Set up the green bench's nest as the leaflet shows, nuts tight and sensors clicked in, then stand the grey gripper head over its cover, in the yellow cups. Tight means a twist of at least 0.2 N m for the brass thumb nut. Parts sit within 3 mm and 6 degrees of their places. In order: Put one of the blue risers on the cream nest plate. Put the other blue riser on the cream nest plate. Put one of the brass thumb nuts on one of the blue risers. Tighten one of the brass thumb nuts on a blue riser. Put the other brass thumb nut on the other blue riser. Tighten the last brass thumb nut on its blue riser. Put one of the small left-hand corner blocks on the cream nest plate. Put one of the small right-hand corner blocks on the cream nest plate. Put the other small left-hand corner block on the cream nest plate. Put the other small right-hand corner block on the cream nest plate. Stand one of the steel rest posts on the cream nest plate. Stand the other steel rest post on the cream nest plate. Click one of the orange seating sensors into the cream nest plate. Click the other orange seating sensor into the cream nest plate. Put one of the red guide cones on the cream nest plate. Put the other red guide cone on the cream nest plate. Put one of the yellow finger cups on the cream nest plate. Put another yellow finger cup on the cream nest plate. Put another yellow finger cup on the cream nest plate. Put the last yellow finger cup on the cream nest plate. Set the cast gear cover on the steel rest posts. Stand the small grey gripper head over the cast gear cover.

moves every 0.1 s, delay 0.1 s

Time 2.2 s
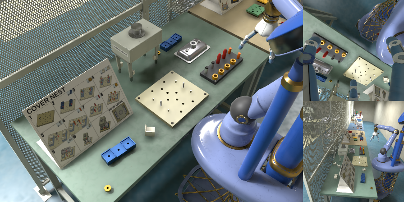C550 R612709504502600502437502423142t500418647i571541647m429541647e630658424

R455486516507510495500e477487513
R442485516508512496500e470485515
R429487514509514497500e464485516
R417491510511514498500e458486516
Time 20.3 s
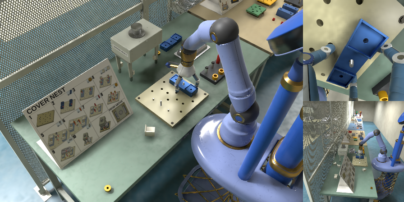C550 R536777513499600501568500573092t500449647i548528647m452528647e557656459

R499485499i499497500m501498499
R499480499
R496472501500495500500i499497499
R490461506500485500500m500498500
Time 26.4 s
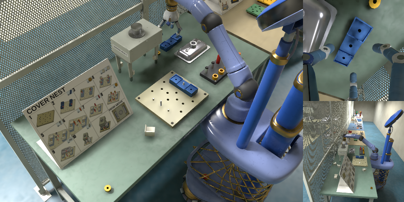C550 R522765606500600499425501566090t500447647i546527646m454526646e564703537

hold
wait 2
R501500501
hold
hold
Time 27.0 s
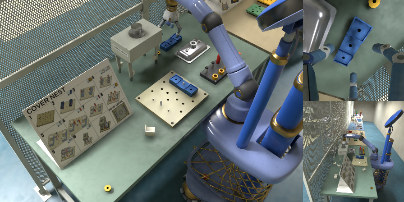C550 R522765606500600500425500567090t500447647i546527646m454526646e565703537

hold
R499511499500499500500
R499523499
R499531499500499500500
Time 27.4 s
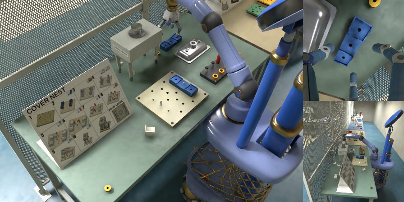C550 R522765607500600500425500567090t500447647i546527646m454526646e565703537

R499532499
R499526499
R500519499
R500510500
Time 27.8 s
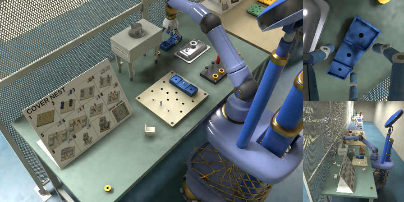C550 R521779606500600500425500566090t500447647i546527646m454526646e563705538

hold
hold
hold
Rt500512500i491495500m508496500
Rt500520500i486492500m513493500
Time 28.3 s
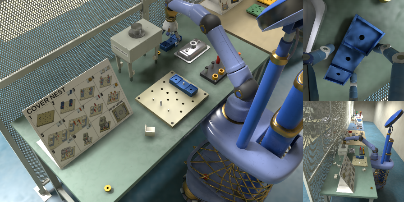C550 R521782606500600500425500566090t500447647i546527646m454526646e563705538

Rt500520500i486492500m513493500
Rt500519499i490494500m510494500
R500500500t500520498i488491499m511492500
Rt500520497i489490499m511489499
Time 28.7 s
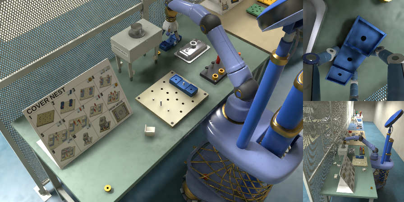C550 R521782606500600500425500566067t500460648i535523647m464523647e563705538

Ri490488499m509488499
Ri493488499m507488499
Ri494489498m506489498
Ri495489498m505489498
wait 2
R500491500
R500480499500499500500
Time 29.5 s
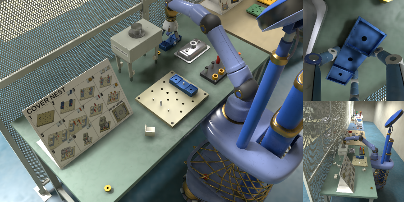C550 R521781606500600500425500566064t500461649i533523648m466523648e563705538

R502468494500497500500
R506461486500495500500
R512464471500491500500
R517471457500488500500
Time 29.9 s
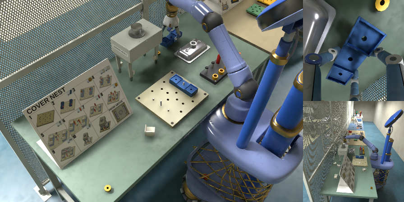C550 R522771604500600500422500563064t500461649i533523648m466523648e565700535

R518480445500485500500
R517486438500481500500
R509491434499478499500
R499492434499477499500
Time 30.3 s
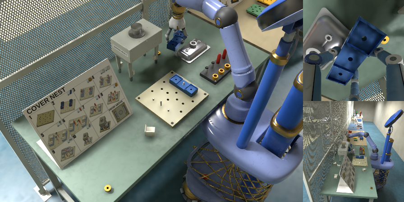C550 R529762583499600501411499545064t500461649i533523648m466524648e576682517

R492493434499476499500
R489492434499475499500
R486492435499473499500
R484492436499473499500
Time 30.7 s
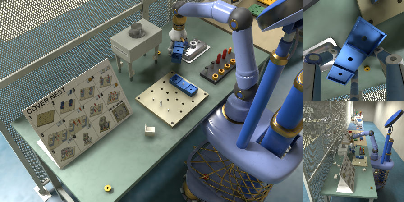C550 R527760555499600501401499512064t500461649i533523648m466524648e585673501

R483493435499473499500
R483493436499474500500
R482493436498474500500
R481492436499475500500
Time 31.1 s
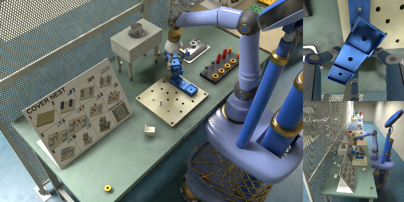C550 R520757529500600501404500474064t500461649i533523648m466524648e590670491

R480492436499477499500
R480493437499478499500
R481497441499482500500
R483502447499485500500
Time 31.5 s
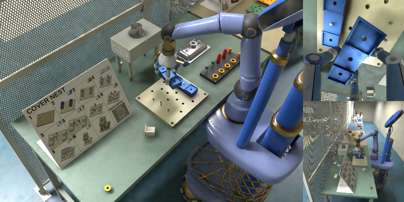C550 R512755502500600501418501443064t500461649i533523648m466524648e590670487

R486509457499489500500
R489516466499492500500
R494521479499494501500
R497522489499496501500
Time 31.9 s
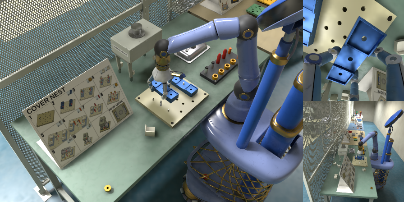C550 R506759483501600500429501430064t500461649i533523648m466524648e584671486

R499513496
R500504499500499500500
hold
hold
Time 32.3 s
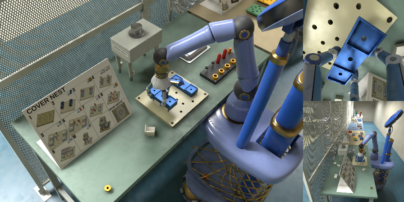C550 R505765480500600500432500427064t500461649i533523648m466524648e581672486

R498501498501500498500
R496503496502500497500
R496505497
R499506500
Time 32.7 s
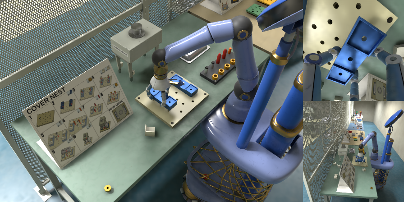C550 R505766479501600501432502427064t500461649i533523648m466524648e579673487

R501508500
R500510500
R500512500
R501513500
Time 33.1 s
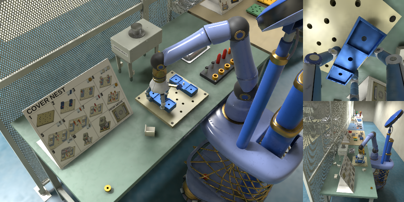C550 R504770479502600502432503427064t500461649i533523648m466524648e577673487

R500512500
R500510500
R501506500
R501501500
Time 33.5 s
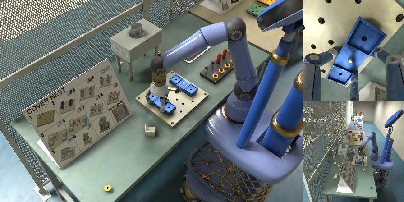C550 R504776479503600502432503427064t500461649i533524648m466524648e574674488

hold
hold
R500500500t500509498i497495499m503494499
Rt500501500i499500500m500500501
Rt500499500i501500500m499500500
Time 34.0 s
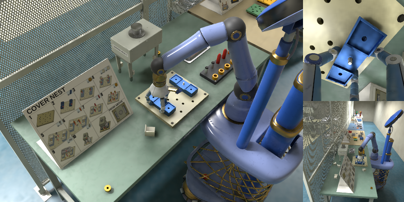C550 R504777479502600502432503427064t500461649i533524648m466524648e574674488

Rt500499500i502500500m498501500
Rt500498500i503501500m498501500
Rt500498500i503501500m497501500
Rt500492498i508501499m492502499
Rt500490498i511502499m489503499
Rt500492498i510502499m491502499
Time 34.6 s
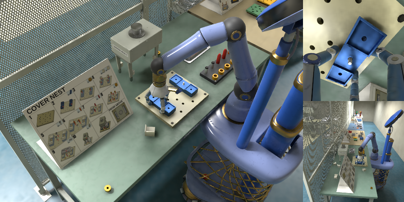C550 R504777479502600502432503427074t500456649i537526648m462526648e574675488

Ri506501499m496500499
R500496500t500500499i501499499m500498499
R500491500m502498499
R500485500
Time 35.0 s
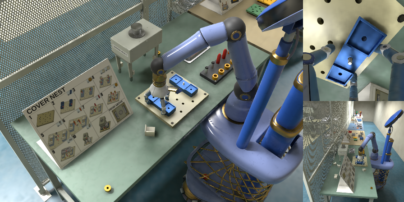C550 R504776479503600502432503427089t500448647i546527647m455527647e574674488

R501481500i499499500
R504474505
R510465513499500500500
R519466526
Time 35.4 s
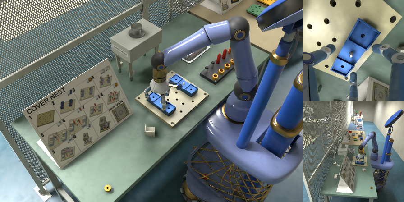C550 R505768479502600502432503427086t500449647i544526646m456525646e578673487

R529477539499499500500
R535489548499499501500
R538497551499499501500
R537502552499499500500
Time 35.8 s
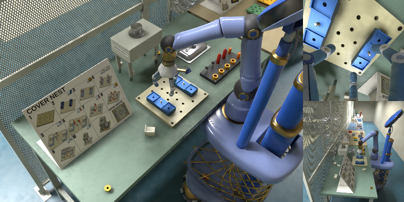C550 R515758494501600500433500426086t500449647i544526647m456525646e592669485

R535504553499499500500
R532504555499499501500
R529504556499499501500
R524505558499499501500
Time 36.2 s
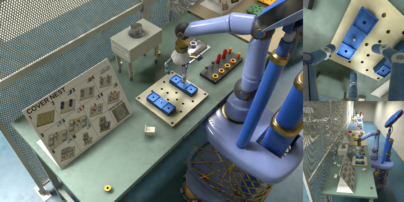C550 R530759516499600498434497425086t500449647i544526647m456525646e600669484

R518505561499498501500
R510504563499498501500
R501504563499499501500
R490505562499499501500
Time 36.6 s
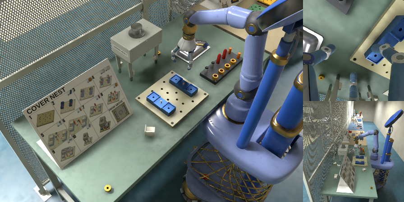C550 R538760541497600495436494423086t500449647i544526647m456525646e595669491

R478505559500499501500
R466505554500499501500
R456504548500499502500
R450504540500499502500
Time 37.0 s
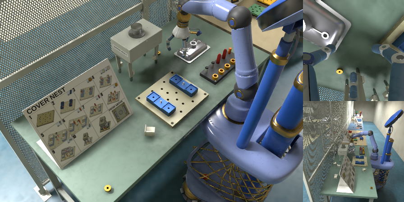C550 R532762563496600493437492423086t500449647i544526647m456525646e582676509

R446505533
R452510524500500501500
R465516515
R479517509
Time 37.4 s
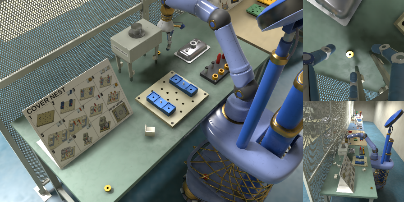C550 R512763578495600491438490422086t500449647i544526647m456525646e567690524

R491510503501500502500
hold
R500500500
hold
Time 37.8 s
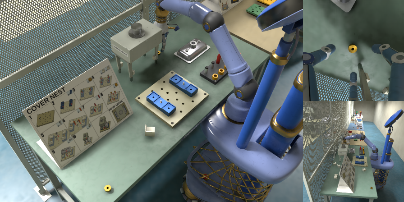C550 R505768581494599492439489422086t500449647i544526647m456525646e563695527

R499502500t500505500i495497500m505497500
R499507499t500511500i490494500m510494500
R499512499t500512500i490494500m510494500
R499516499t500512500i490494500m510494500
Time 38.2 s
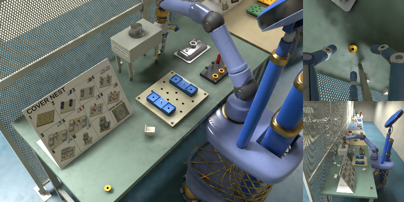C550 R504769581493599492439489422081t500452647i542524647m458524646e563695527

R499516499t500512500i490494500m510494500
R498516499t500503499i496498499m503498499e494504500
R499514499t500510497i487493496m512493496
R500511500t500503500i497498500m503499500
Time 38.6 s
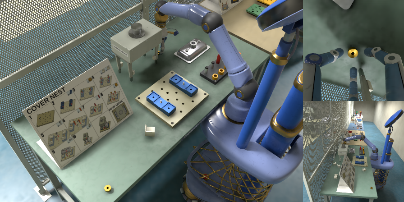C550 R504777581493599492439489422050t500468647i529517646m471517646e562696528

R501510500t500504499i495497499m505497499
R500509500t500511497i487492496m513493496
R500507500t500501500i499500500m500500501
Rt500496502i505503502m496502502
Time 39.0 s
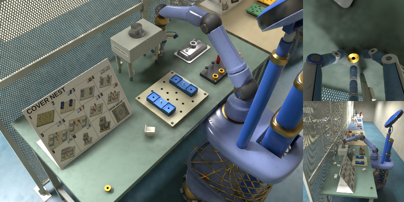C550 R504781581493599492439489422038t500472645i523514645m476514645e561697528

Ri510505504
Ri505503502m496502502
Rm498501501
Rt500504501i495497500m503498501
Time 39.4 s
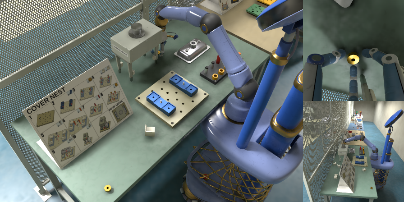C550 R504782581493599492439489422042t500472646i526515647m475514646e561697528

Rm504497500
Rt500505500m505497500
Rt500506500i495497500m505497500
Rt500505500i495497500m505498500
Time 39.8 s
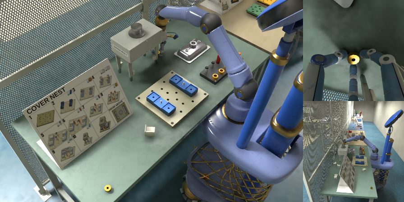C550 R504782581493599492439490422033t500476647i521512647m478512647e561697528

Rt500505500i495497500m505497500
Rt500505500i495497500m505497500
Rt500501499i499499499m501499499
Rt500508496i489494494m511494494
Rt500516491i480488487m520488487
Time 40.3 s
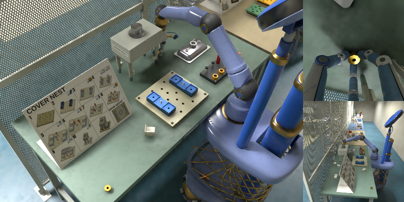C550 R504782581493599492439490422023t500481647i517510648m483510648e561697528

Rt500522488i473485482m526485482
Ri474486483
R500494500t500520490i475487484
R500484500
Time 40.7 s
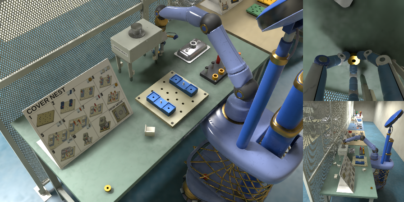C550 R504782581493599492439489422019t500483646i515508646m484509646e561697528

R504475502500497500500
R510471505501493500500
R522471510502487499500t500517491i478489487m523486486
R536474514503479499500t500513493i482492490m518489489
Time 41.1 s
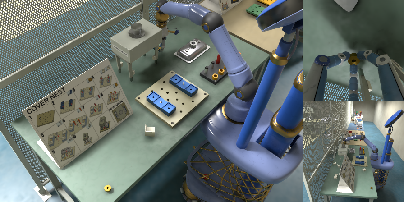C550 R505773582494599492442490419019t500483646i515508646m484509646e563695527

R545477508504472499500
R547478492505468499500t500516492i479491488m521487487
R540479474504470498500t500518491i477489486m524486485
R531482465503475497500t500520489i475488484m526485483
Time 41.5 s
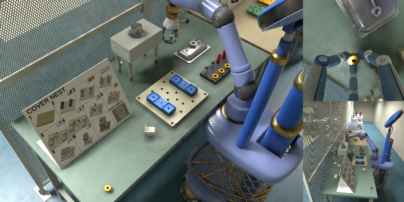C550 R520764585496600496470495405019t500483646i515508646m484509646e574686523

R522486466502481498500
R514490471501488498500
R508494480500494499500
R503497491500498499500
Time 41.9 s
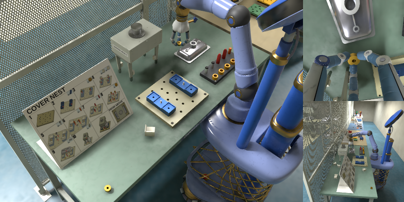C550 R533757571499600500503500400019t500483646i515508646m484509646e584676510

hold
hold
hold
B499501500
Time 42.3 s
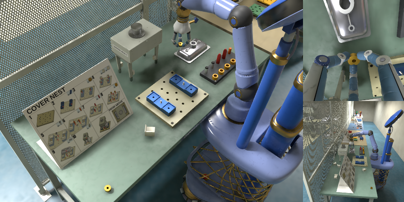C550 R533756569500600500505500400019t500483646i515508646m484509646e585675508

B497506500
B493513500
B490520500
B486526500
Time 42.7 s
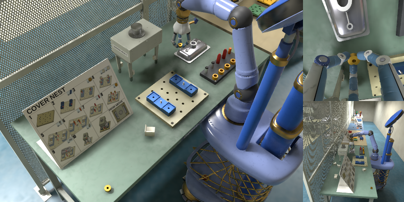C550 R533756566500600500505500400019t500483646i515508646m484509646e584675506

B484531500
B481536500
B479539501
B478542501
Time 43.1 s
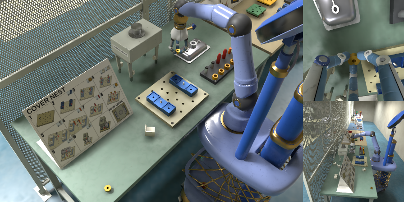C550 R529756555500600500505500400019t500483646i515508646m484509646e580675492

B478543500
B479542500
R500500500 B479539500
Rt500519490i474489484m526485482 B481536500
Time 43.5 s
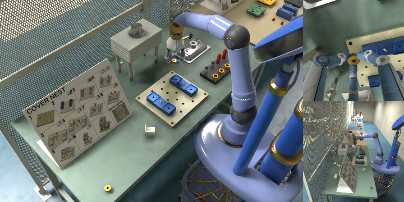C550 R523756536500600500505500400019t500483646i515508646m484509646e575675473

B483532501
B486527501
B489520500
B493513500
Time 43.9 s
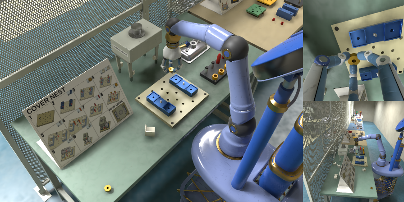C550 R518756518500600500506500400019t500483646i515509646m484509646e571675458

B496507500
hold
hold
hold
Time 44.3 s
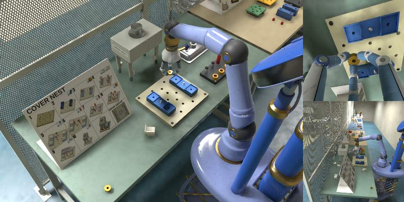C550 R517756515500600500505500400019t500483646i515509646m484509646e570675454

hold
R500498500
R500493500e500494500
R500485500e500485500
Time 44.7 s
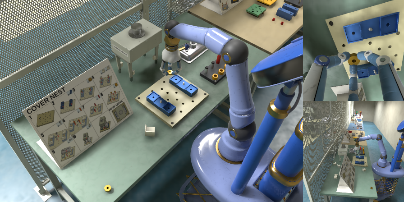C550 R517756515500600500505500400019t500483646i515509646m484509646e570675454

R500478500e500478500
R500473500e500477499
R500474500e501478499
R500477500e501479500
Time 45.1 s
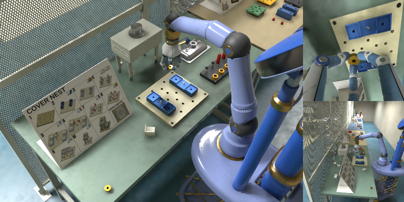C550 R517746515500600500505500400019t500483646i515509646m484509646e570667454

R501479500e500479500
R500479500e500479500
R500479499e500479500
R500483500e499479501
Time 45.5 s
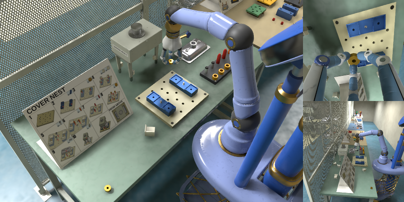C550 R517737515500600500505500400019t500483646i515509646m484509646e570659454

R500490500e499484501
hold
hold
hold
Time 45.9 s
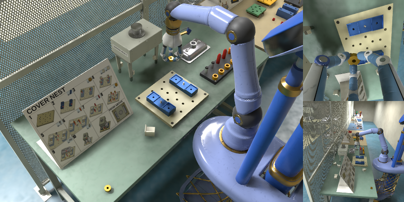C550 R517734515500600500505500400019t500483646i515509646m484509646e569652454

hold
R506508499500496500500
R513519497499491499500
R521529496497483498500
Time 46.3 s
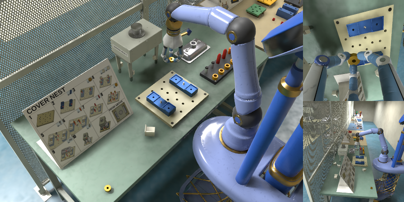C550 R519736514501600500509500400019t500483646i515509646m484509646e570652454

R524534495496476498500
R522532495496475499500
R518526496496478499500
R516523497497481499500e507503512
